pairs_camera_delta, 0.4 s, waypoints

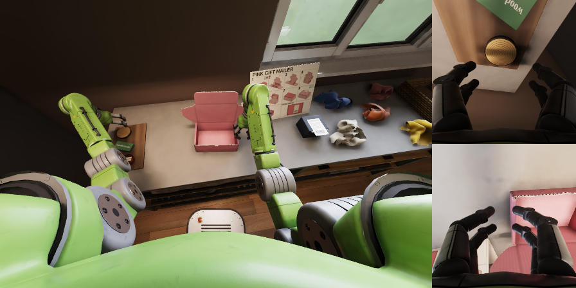R 142 -48 736, 0 50 87, -100 -1 1, 30, tips 19 -23 146, 18 23 146, -18 23 146, -18 -22 146. L -570 -104 806, -10 18 98, -95 28 -15, 97, tips 18 57 146, 18 -57 147, -18 -56 146, -18 57 147. Base. Head 0 60. Camera 747, 0 -50 -87

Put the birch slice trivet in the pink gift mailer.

R: position x=+1 y=+0 z=+0 rotation rx=+0.0 ry=-0.1 rz=+0.1 grip=+1 thumb thumb_x=+0 thumb_y=+0 thumb_z=+0 index index_x=+0 index_y=+0 index_z=+0 middle middle_x=+0 middle_y=+0 middle_z=+0 ring ring_x=+0 ring_y=+0 ring_z=+0 | L: position x=+0 y=+17 z=+71 rotation rx=-0.3 ry=-0.8 rz=-0.1 grip=+1 thumb thumb_x=+0 thumb_y=+0 thumb_z=+0 index index_x=+0 index_y=+0 index_z=+0 middle middle_x=+0 middle_y=+0 middle_z=+0 ring ring_x=+0 ring_y=+0 ring_z=+0
